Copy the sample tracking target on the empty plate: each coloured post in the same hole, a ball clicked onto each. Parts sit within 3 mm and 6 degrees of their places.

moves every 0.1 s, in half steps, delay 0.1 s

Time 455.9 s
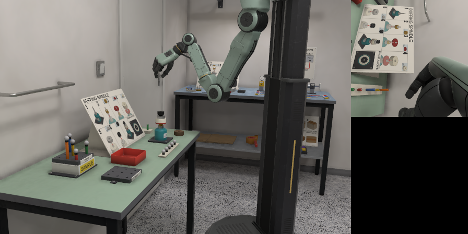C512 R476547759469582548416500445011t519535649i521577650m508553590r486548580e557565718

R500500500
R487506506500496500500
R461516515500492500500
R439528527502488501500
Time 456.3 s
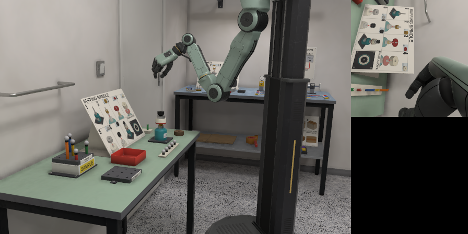C512 R472549761468582547418500443011t519535649i521577650m508553590r486548580e555564719

R426538532502482501500
R423546533501480503500
R426554532502480504500
R430560533502480504500
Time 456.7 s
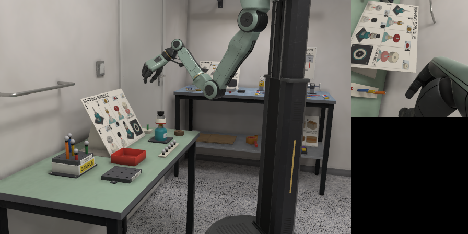C512 R455559768461582543427501432011t519535649i521577650m508553590r486548580e550560723

R433564532502480504500
R435566529501480503500
R437566526499480504500
R437566518499480504500
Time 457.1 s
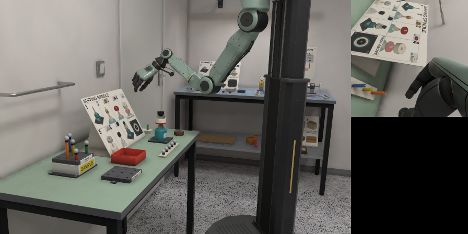C512 R440573774454581536438500422011t519535649i521577650m508553590r486548580e544555728

R438566510501484503500
R438566502503488502500
R442568497503492502500
R444564494502492504500
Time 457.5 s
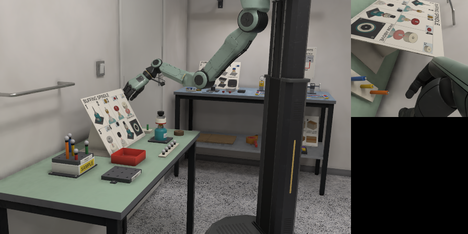C512 R425590775449580532446500416011t519535649i521577650m508553590r486548580e535548732

R455558496502494504500
R466550497
R482530495502498501500
R495508497
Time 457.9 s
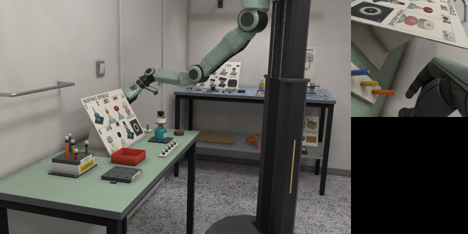C512 R418599775448579531449500414011t519535649i521577650m508553590r486548580e529541734

hold
hold
hold
hold
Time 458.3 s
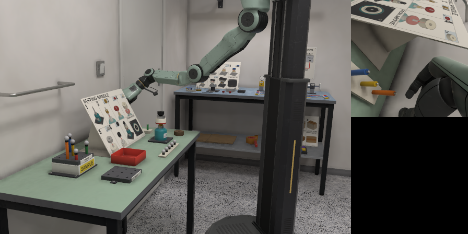C512 R419599775447579531449500414011t519535649i521577650m508553590r486548580e529541734

R499502502
hold
hold
hold
R491502484
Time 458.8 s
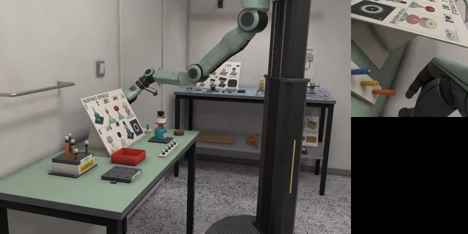C512 R419599775447579531449500414011t519535649i521577650m508553590r486548580e529541734

R484504470
R486516474
R493528486
R498540496
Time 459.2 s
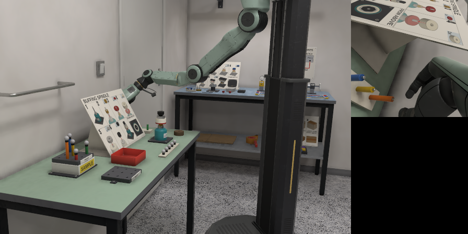C512 R416603770448579532449500414011t519534649i521577650m508553590r486548580e528541732

R501548498
R501544498
R500532500
R500516500
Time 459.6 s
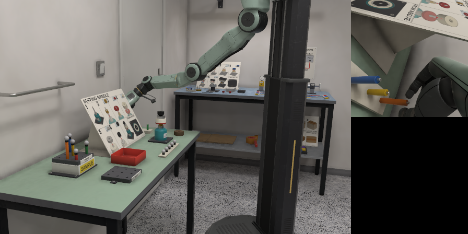C512 R416611770447579531449500414011t519534649i521577650m508553590r486548580e525538734

hold
hold
Rt500502500
Rt500505500i500497500
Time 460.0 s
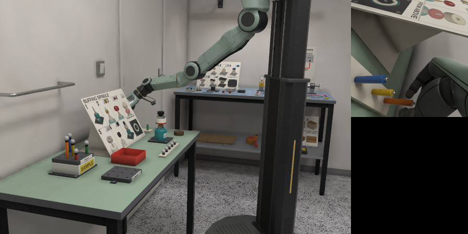C512 R416612770447579531449500414011t519535649i521577650m508553590r486548580e525537734

Rt500505500
Rt500505500i500497500
Rt500504500i500497500
Rt500504500i500497500
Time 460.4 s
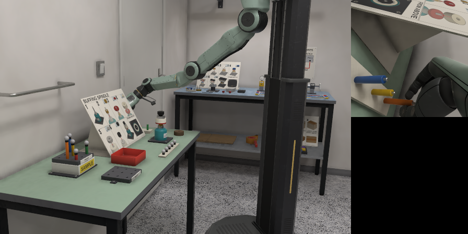C512 R416612770447579531449500414003t520541649i521574650m508553590r486548580e525537734

Rt500504500i500497500
Rt500504500i500496500
Rt500500499i500501500
Rt500503499i500497499m500500498r500500499
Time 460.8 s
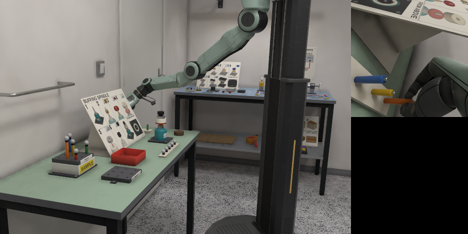C512 R416612770447579531449500414000t520543649i521572650m508553590r486548580e525537734

Rt501506498i501495498m500499496r500500496
hold
Rm500500496r500500496
Rm500500496r500500497
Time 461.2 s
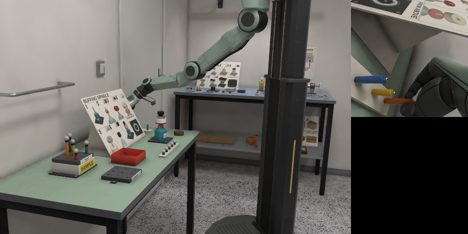C512 R416612770447579531449500414000t520544648i522571650m508552585r486549575e525537734

Rm500500496r500500497
R500498500m500500496r500501497
R500490500
R502480501m500500497r500501497
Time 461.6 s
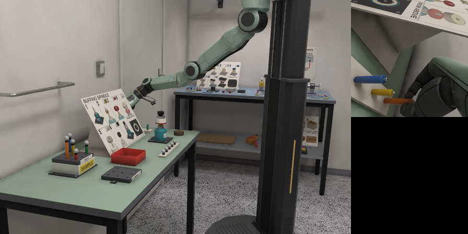C512 R416611770447579531449500414000t520544648i522571650m508553581r486549572e526538734

R505466503500498500500
R511452505500494500500m500501497r500501498
R531436511500486500500
R552428515498478499500
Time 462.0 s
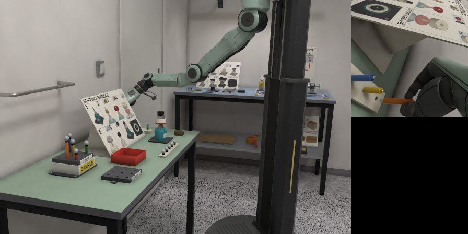C512 R419601771446579529453500411000t520544648i522571650m508553578r486550570e530542733

R564428504496474499500
R568436488496476499500
R566450465497482498500
R559460443498486496500
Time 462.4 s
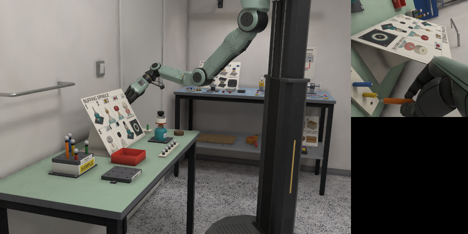C512 R434587768442579518469499405000t520544648i522571650m508554578r486551569e538548733

R553470427498488496500
R548478414499490497500
R541484405499490497500
R534490398497490498500
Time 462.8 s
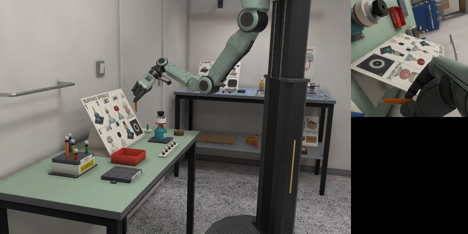C512 R445581747442580513477499403000t520544648i522571650m508554578r486551569e546558723

R528494396497490498500
R522498395498490499500
R519502392497490501500
R516504393497488501500
